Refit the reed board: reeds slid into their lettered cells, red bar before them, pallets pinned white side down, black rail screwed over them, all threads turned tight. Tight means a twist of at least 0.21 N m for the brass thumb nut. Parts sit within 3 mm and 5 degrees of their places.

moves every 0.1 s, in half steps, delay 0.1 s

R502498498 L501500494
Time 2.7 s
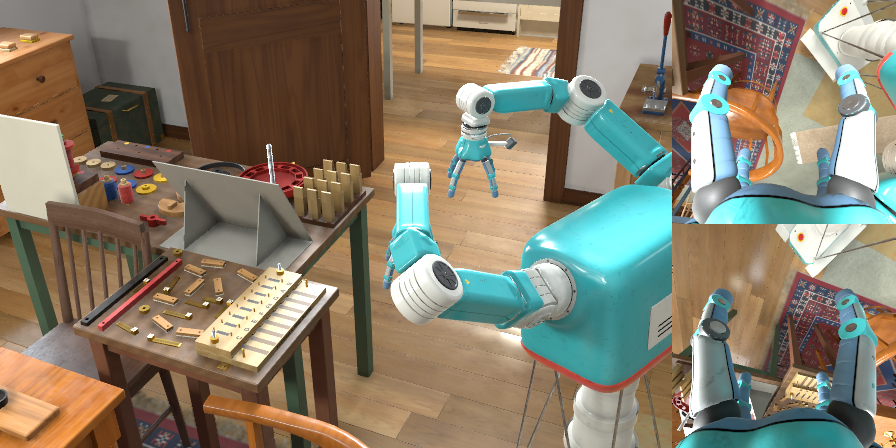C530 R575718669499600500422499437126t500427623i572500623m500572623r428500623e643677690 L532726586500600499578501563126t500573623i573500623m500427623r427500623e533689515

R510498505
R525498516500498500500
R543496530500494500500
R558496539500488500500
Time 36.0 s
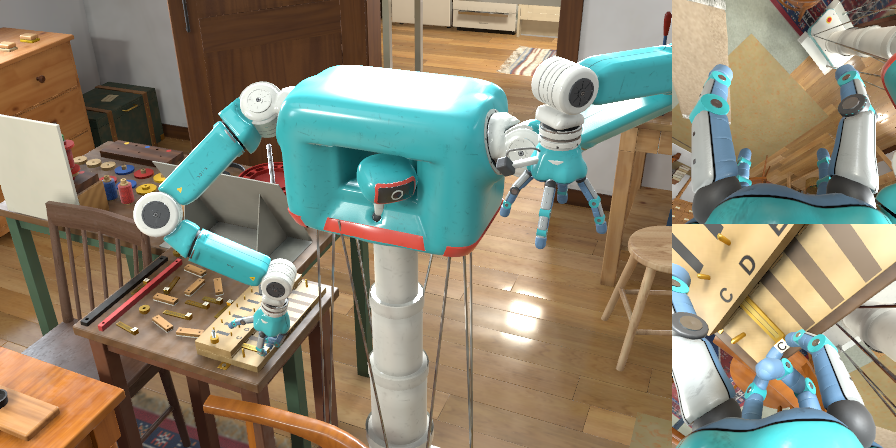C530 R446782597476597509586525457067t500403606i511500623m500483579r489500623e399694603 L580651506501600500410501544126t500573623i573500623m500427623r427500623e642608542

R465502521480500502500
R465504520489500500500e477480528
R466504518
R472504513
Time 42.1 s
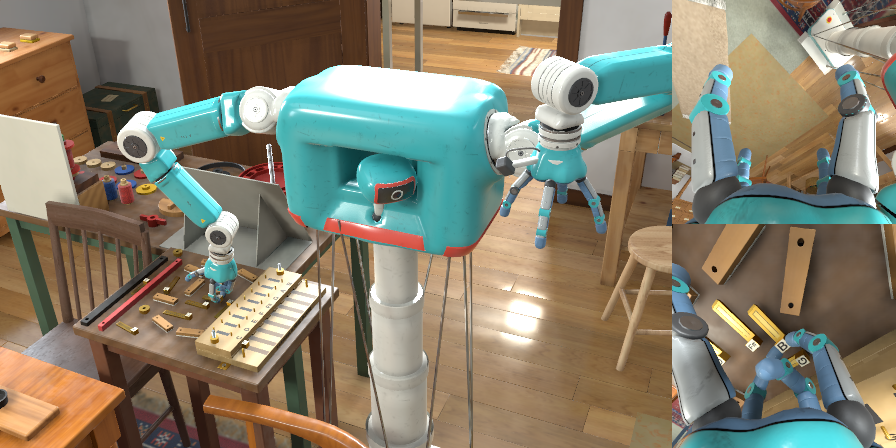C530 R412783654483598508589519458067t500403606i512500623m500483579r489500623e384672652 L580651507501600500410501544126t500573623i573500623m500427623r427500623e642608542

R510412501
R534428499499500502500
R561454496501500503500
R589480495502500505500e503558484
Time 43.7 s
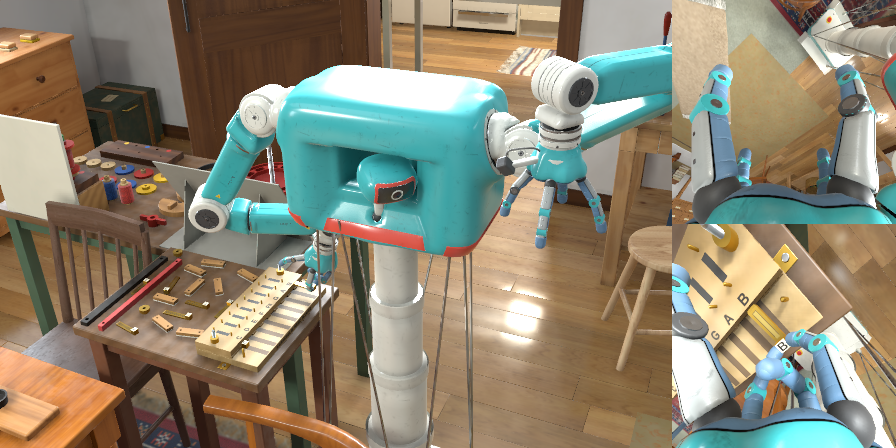C530 R473777650472595514585532457067t500403606i512500623m500483579r489500623e417718650 L580651507501600500410501544126t500573623i573500623m500427623r427500623e642608542

hold
hold
hold
R497510501494498487500
R496518501489496477500
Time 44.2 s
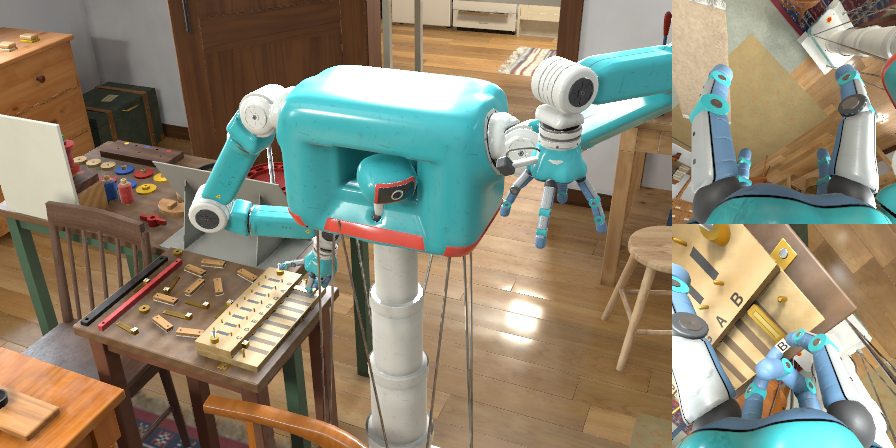C530 R473780650472595514585531457067t500403606i512500623m500483579r489500623e417718649 L580651507501600500410501544126t500573623i573500623m500427623r427500623e642608542

R490514503491498482500
R487506506498500493500
R482502509508500496500
R475502510515500493500
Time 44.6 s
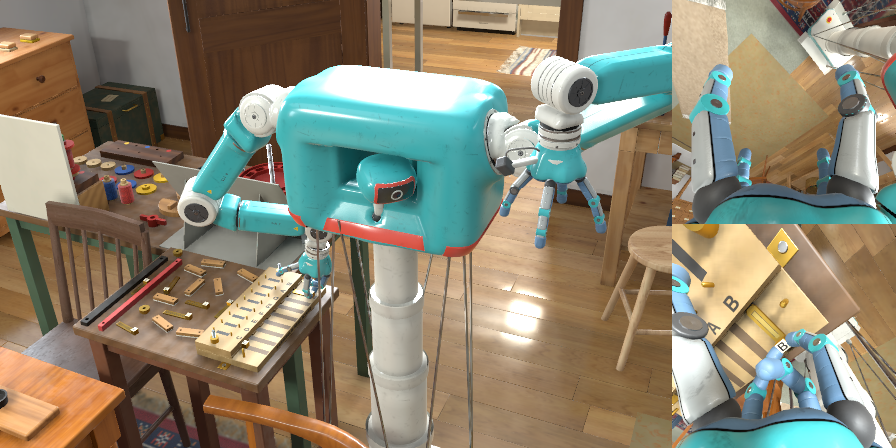C530 R471783651483598509588519457067t500403606i512500623m500483579r489500623e411713650 L580651507501600500410501544126t500573623i573500623m500427623r427500623e642608542

R471504511518500491500
R468504512515500493500e467472486
R470504513510500495500
R474504514
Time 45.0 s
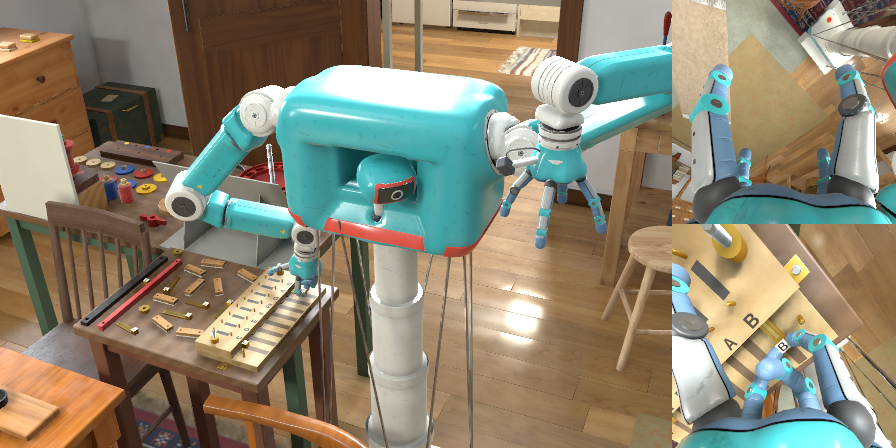C530 R466782653488597520589519459067t500403606i512500623m500483579r490500623e404708648 L580651507501600500410501544126t500573623i573500623m500427623r427500623e642608542

R476504513
R481504510
R492502506
R499500502
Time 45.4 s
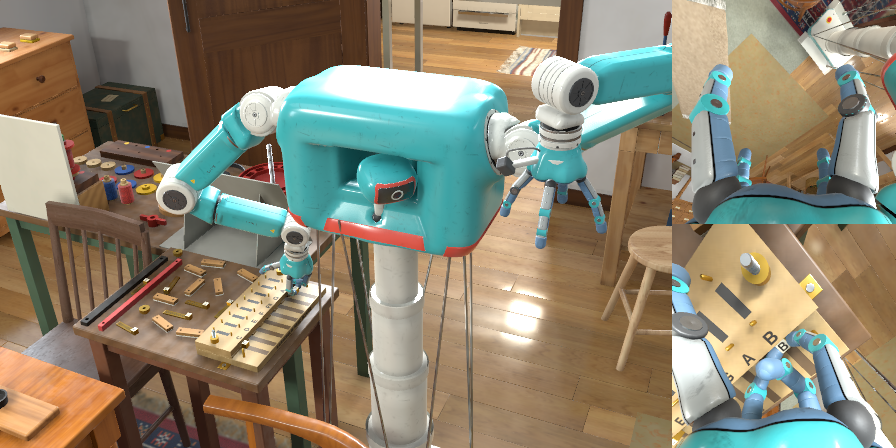C530 R461783656489597522589519460067t500403606i512500623m500483579r490500623e401704649 L580651507501600500410501544126t500573623i573500623m500427623r427500623e642608542

hold
hold
Ri503500500r494500500
Ri504500500r492500500
Ri506500500r492500500
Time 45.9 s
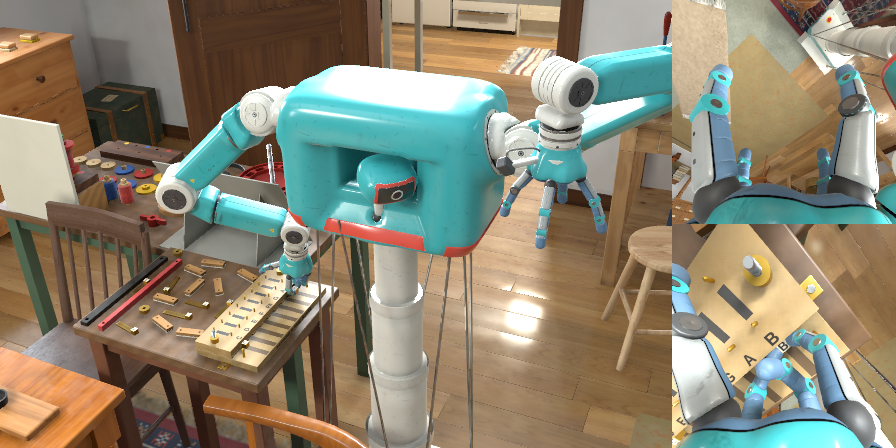C530 R461782656489597522589519460067t500403606i512500624m500483579r489500623e401704649 L580651507501600500410501544126t500573623i573500623m500427623r427500623e642608542

Ri504500500
Ri501500500r500500501
Ri498500500r503500500
hold
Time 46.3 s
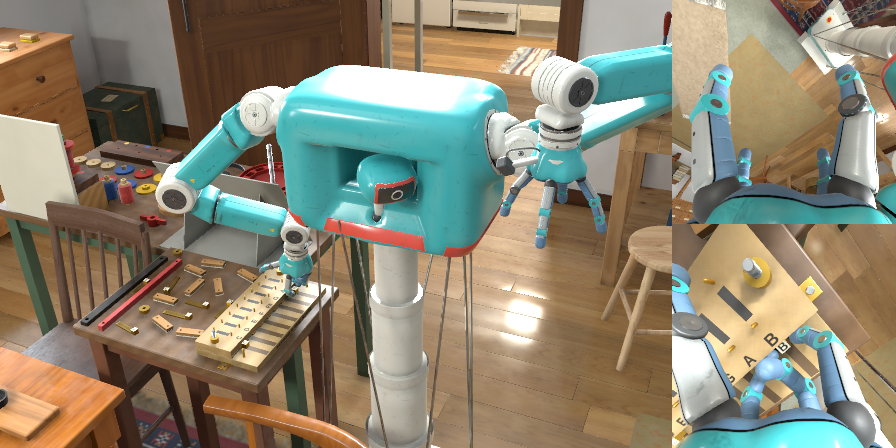C530 R461782656489597522589519460067t500403606i517500623m500483579r482500623e401704649 L580651507501600500410501544126t500573623i573500623m500427623r427500623e642608542

hold
hold
R501480498
R499454497
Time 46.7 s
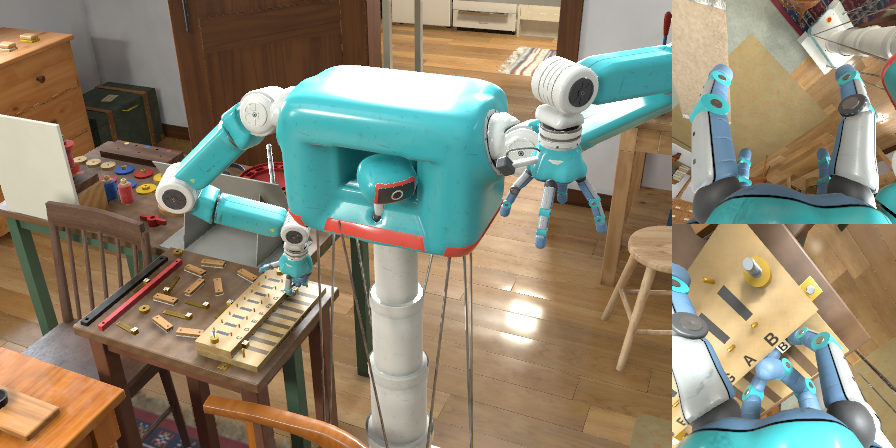C530 R461782656489597522589519460067t500403606i515500623m500483579r485500623e401704649 L580651507501600500410501544126t500573623i573500623m500427623r427500623e642608542

R491436490
R482430479
R463450459497500501500
R444476442e458444468
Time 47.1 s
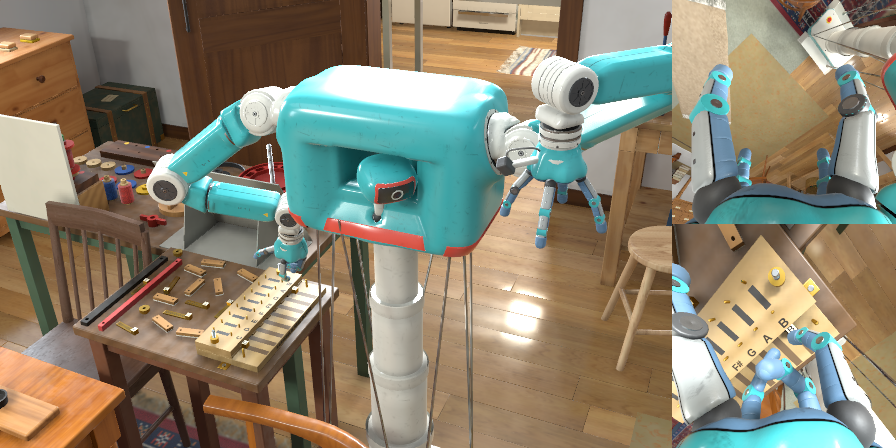C530 R458768652489597522589519460067t500403606i515500623m500483579r485500623e396698650 L580651507501600500410501544126t500573623i573500623m500427623r427500623e642608542

R427494432497500503500e454432462
R413500427495498502500
R404502434492498504500
R396502446492500504500
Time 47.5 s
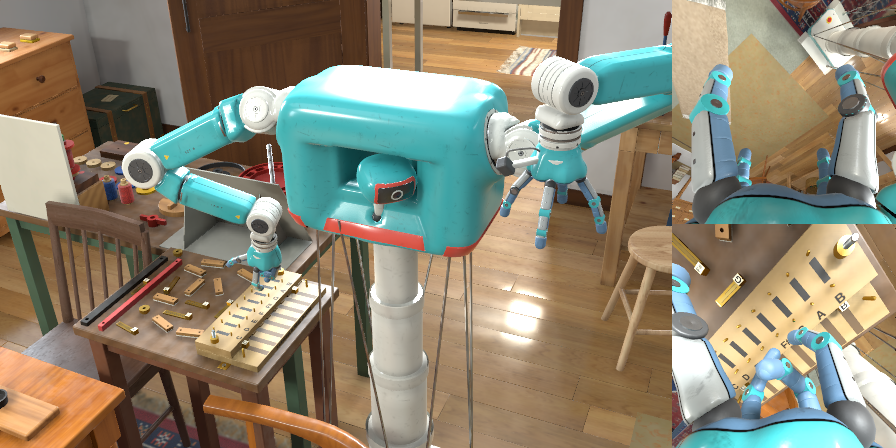C530 R441766637487598518589519460067t500403606i515500623m500483579r485500623e387684643 L580651506501600500410501544126t500573623i573500623m500427623r427500623e642608542

R391504468493500502500
R384502486492498504500
R386502510492498504500
R390504529492500504500
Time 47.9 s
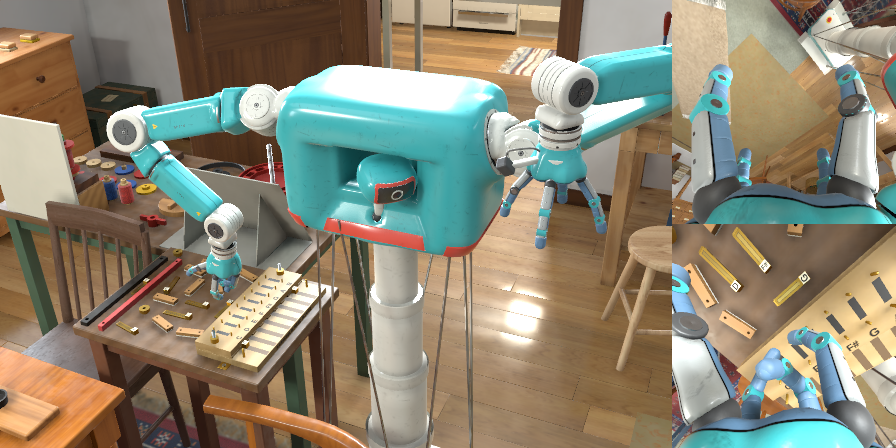C530 R420766631485598513589519459067t500403606i515500623m500483579r485500623e382664647 L580651507501600500410501544126t500573623i573500623m500427623r427500623e642608542

R401510535493500502500
R419520531495498502500
R444546520
R469568510e496540482
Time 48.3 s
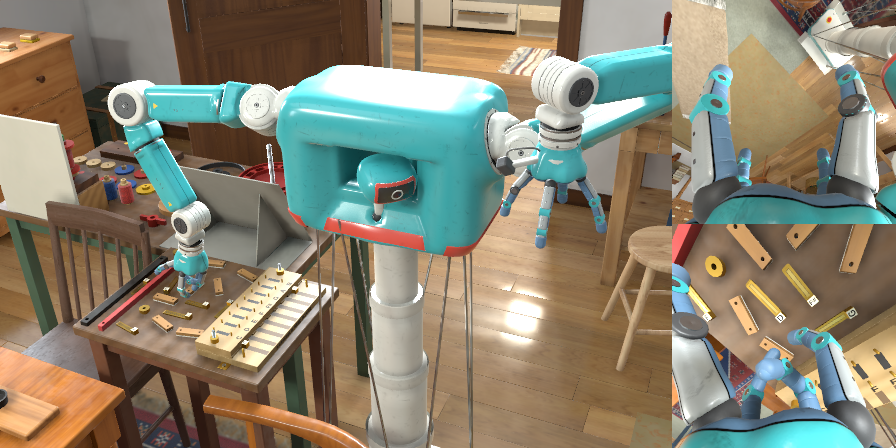C530 R399767637483598508589519459067t500403606i515500623m500483579r485500623e383652655 L580651507501600500410501544126t500573623i573500623m500427623r427500623e642608542

R489564502e497544480
R497546501e499532485
R502526501
hold
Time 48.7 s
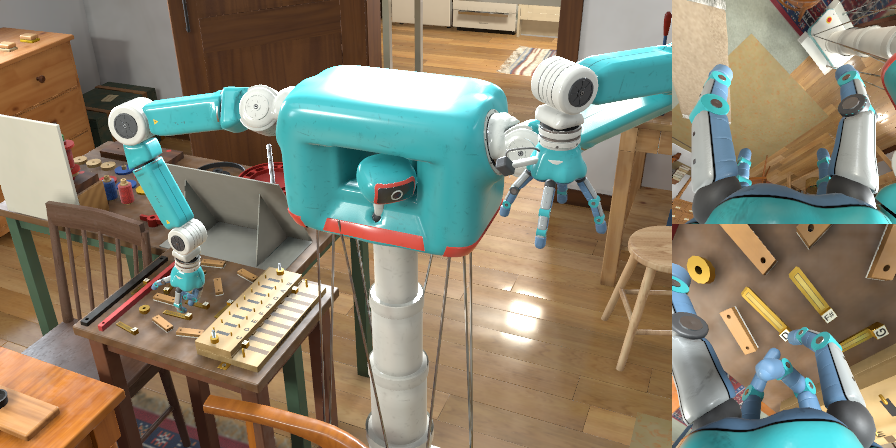C530 R394780638483598508589519459067t500403606i515500623m500483579r485500623e382662651 L580651507501600500410501544126t500573623i573500623m500427623r427500623e642608542

hold
hold
R499516502498498499500
R499528504498496499500
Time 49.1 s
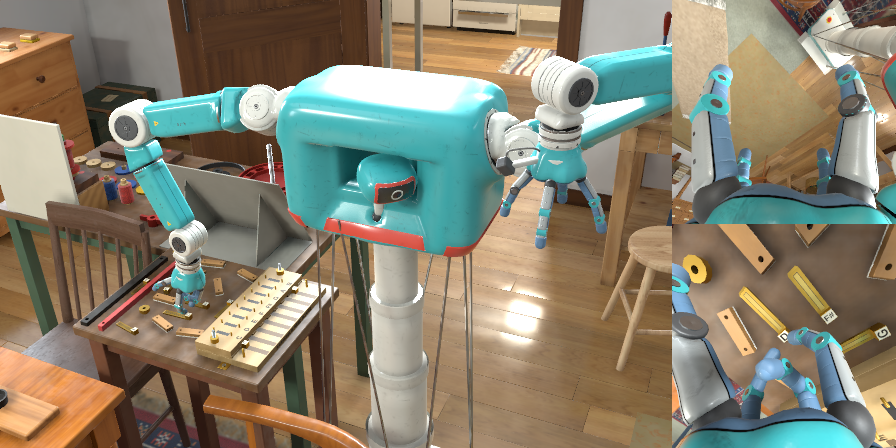C530 R394781638482598508589519459067t500403606i515500623m500483579r485500623e382663651 L580651507501600500410501544126t500573623i573500623m500427623r427500623e642608542

R499532502
R500526500500498500500
R500516500
R500508500
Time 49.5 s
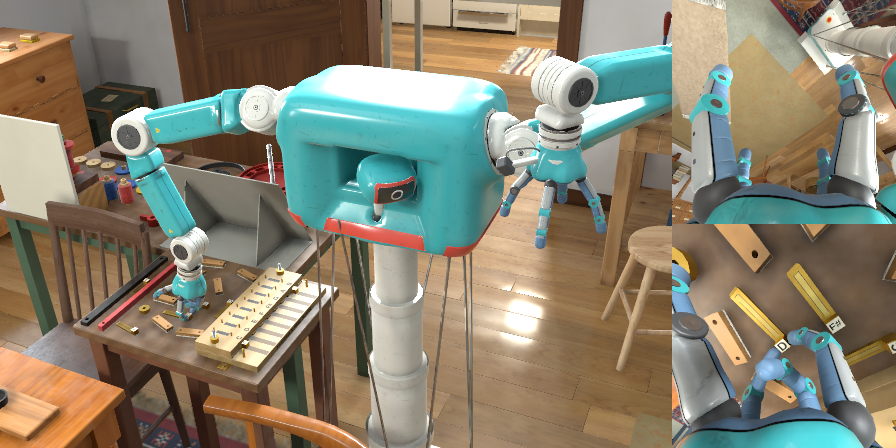C530 R394786639483598507590519461067t500403606i515500623m500483579r485500623e383667650 L580651507501600500410501544126t500573623i573500623m500427623r427500623e642608542

hold
hold
Ri491500499r508500500
Ri487500495r513500496
Ri486500494r513500495
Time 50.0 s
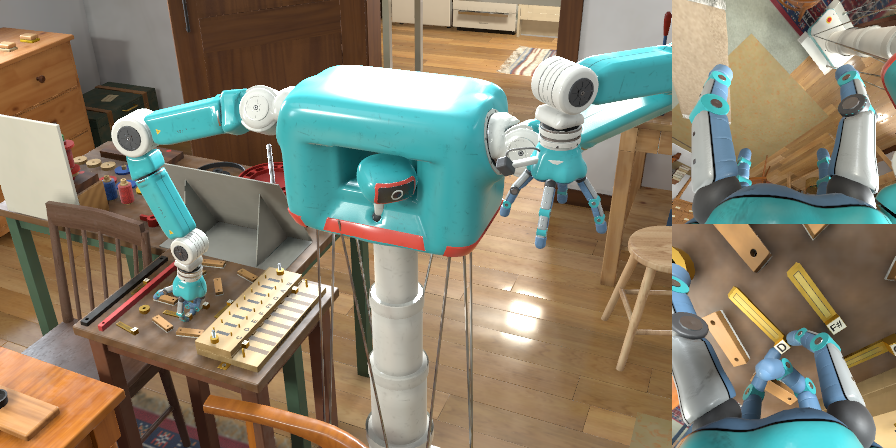C530 R394787639483598507590519461067t500403606i514500623m500483579r486500623e383668650 L580651507501600500410501544126t500573623i573500623m500427623r427500623e642608542

Ri483500490r517500490
hold
Rr516500491
hold
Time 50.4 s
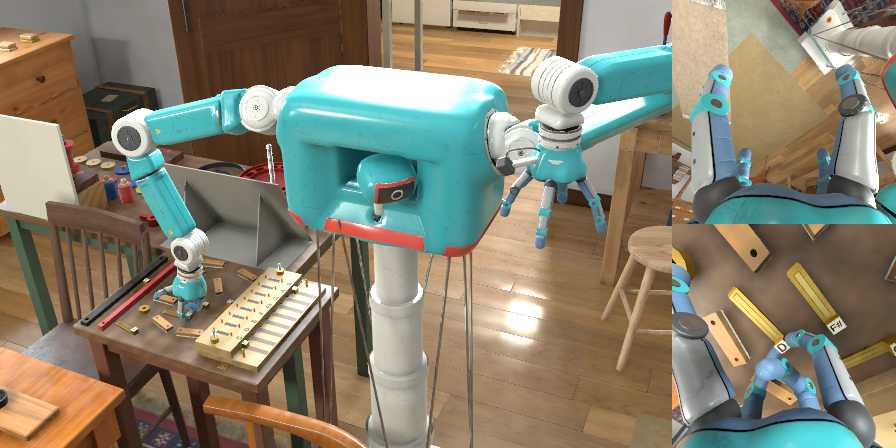C530 R394787639483598507590519461067t500403606i511500623m500483579r489500623e383668650 L580651507501600500410501544126t500573623i573500623m500427623r427500623e642608542

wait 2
R500478500
R500452500
R501426498
R506414489499500502500
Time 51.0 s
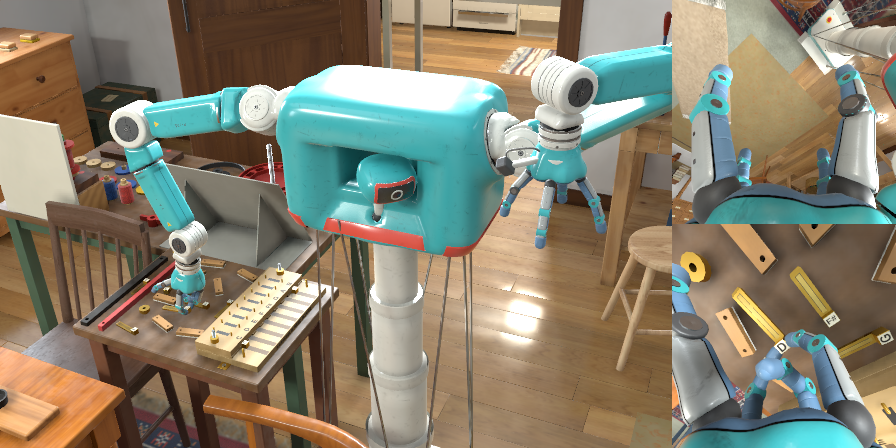C530 R394779639482598507590519461067t500403606i511500623m500483579r489500623e382663651 L580651507501600500410501544126t500573623i573500623m500427623r427500623e642608542

R518432468502500505500
R531458443504502508500
R546482419507502511500
R559498404507502515500e488562413
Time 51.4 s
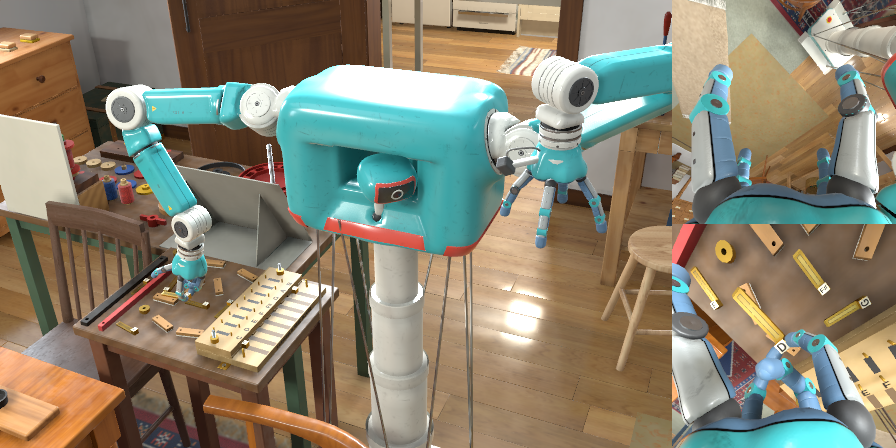C530 R399766630478597509589524460067t500403606i511500623m500483579r489500623e382654652 L580651507501600500410501544126t500573623i573500623m500427623r427500623e642608542

R573502401507502517500
R581502408509502518500
R594502421509502516500
R603502437509502518500
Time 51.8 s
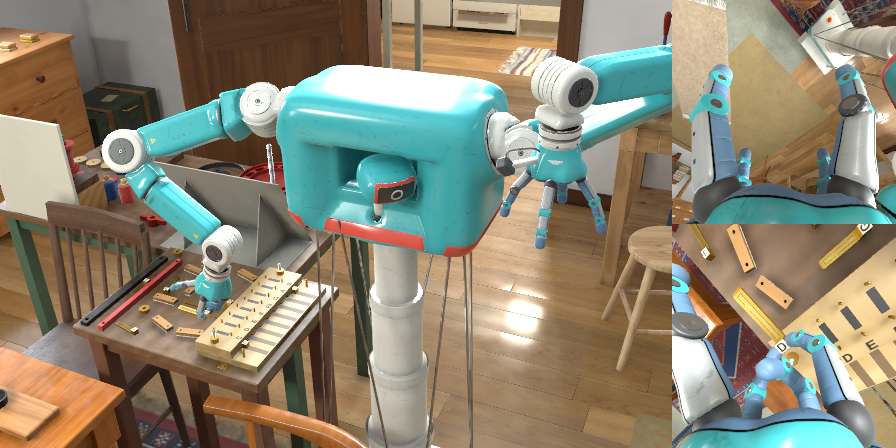C530 R415766609467593515585537461067t500403606i511500623m500483579r489500623e382671631 L580651507501600500410501544126t500573623i573500623m500427623r427500623e642608542

R611502461507500517500e563596393
R619504481507500517500
R616504495507502515500e591584411
R610508501506502513500e597560407
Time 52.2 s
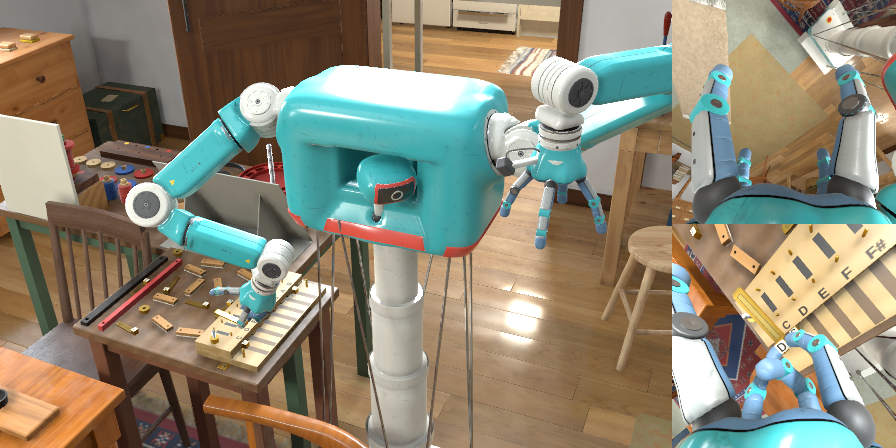C530 R437766602457588520580548462067t500403606i511500623m500483579r489500623e395693608 L580651506501600500410501544126t500573623i573500623m500427623r427500623e642608542

R582530502505500510500e586534418
R555552500e569520442
R528556499e542514470
R508546501
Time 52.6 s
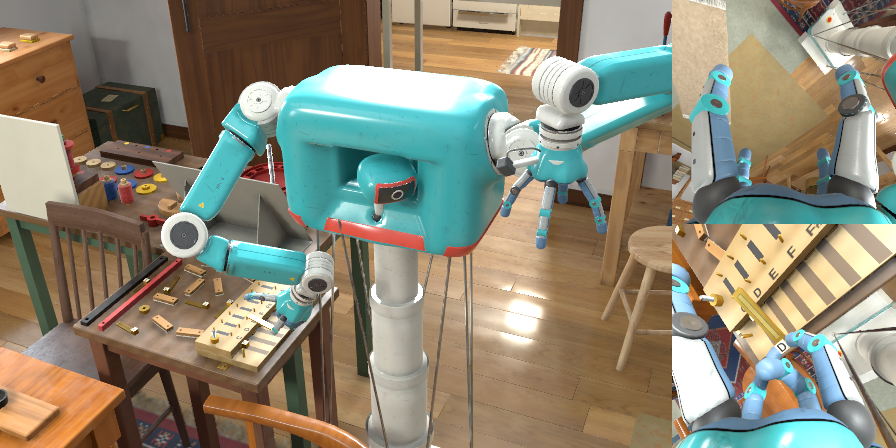C530 R456773602450584523575555464067t500403606i511500623m500483579r489500623e414702591 L580651506501600500410501544126t500573623i573500623m500427623r427500623e642608542

R501526503500500500500
hold
R500502500
hold
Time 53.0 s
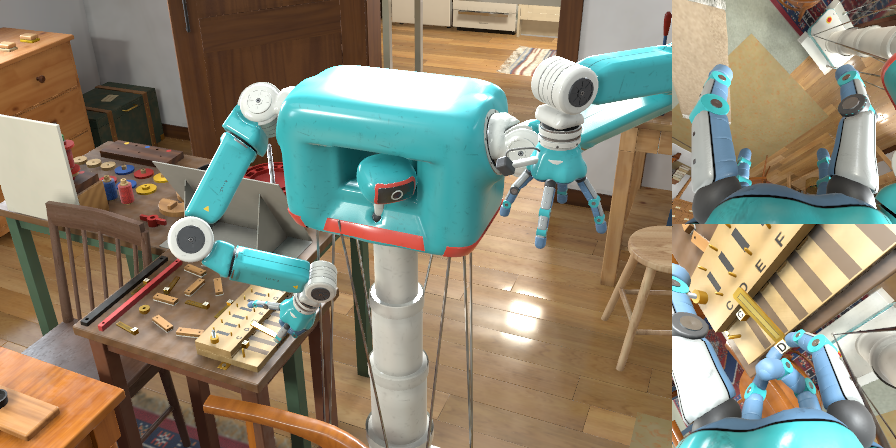C530 R456778602450584523575555464067t500403606i511500623m500483579r489500623e417705591 L580651507501600500410501544126t500573623i573500623m500427623r427500623e642608542

hold
hold
R500508500495500490500
R497516501489502477500
R497518503487502472500
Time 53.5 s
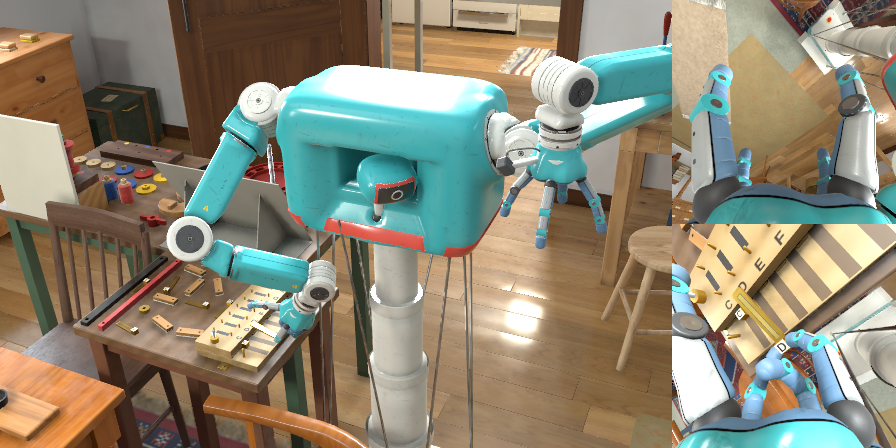C530 R456778602453585522577552463067t500403606i511500623m500483579r489500623e416704592 L580651506501600500410501544126t500573623i573500623m500427623r427500623e642608542

R497516503489500473500
R497514501488500474500
R497514501487500476500
R492510504493500485500
